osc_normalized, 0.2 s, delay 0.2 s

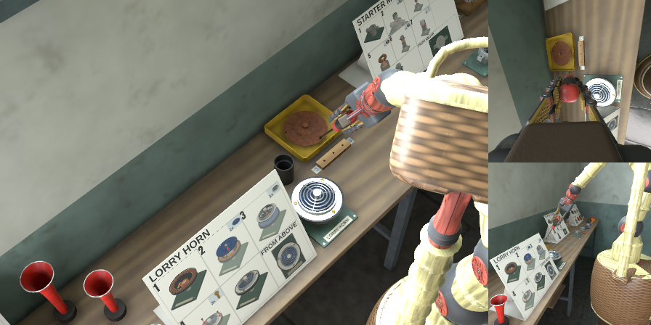R 570 13 298, 46 14 -88, -82 -30 -48, 30. Base. Camera -312 505 1552, 56 -14 -82, -34 -94 -7

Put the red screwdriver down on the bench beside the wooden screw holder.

[0.171, -0.122, -0.047, 0.244, -0.136, -0.225, 0.99, 0.000, 0.000, 0.000]
